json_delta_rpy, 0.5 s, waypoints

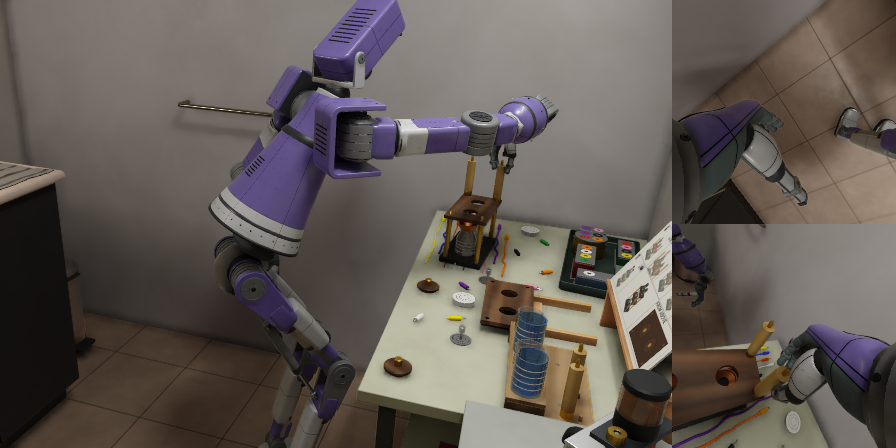R 634 -35 1012, -1 1 -100, -5 100 1, 33, tips 14 23 124, 24 71 126, 6 71 125, -10 40 65. L 17 366 485, -53 -60 -59, -30 -52 80, 96, tips 15 12 123, 21 -106 124, 4 -106 125, -13 -107 122. Base. Camera -553 -1482 1512, 38 85 -37, 92 -39 5

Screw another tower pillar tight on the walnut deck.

{"right": {"position": {"x": -0.5, "y": -1.4, "z": -0.3}, "rotation": {"roll": -0.5, "pitch": -0.2, "yaw": 1.3}, "grip": 0.25, "thumb": {"thumb_x": 1.0, "thumb_y": 5.0, "thumb_z": 0.0}, "index": {"index_x": 0.0, "index_y": -5.5, "index_z": 0.0}, "middle": {"middle_x": 0.0, "middle_y": -3.5, "middle_z": 1.0}, "ring": {"ring_x": 0.0, "ring_y": 0.0, "ring_z": 0.1}}, "left": {"position": {"x": 0.4, "y": 0.0, "z": 0.5}}, "base": {"forward": 0.0, "left": 0.2, "turn_left": 0.0}}
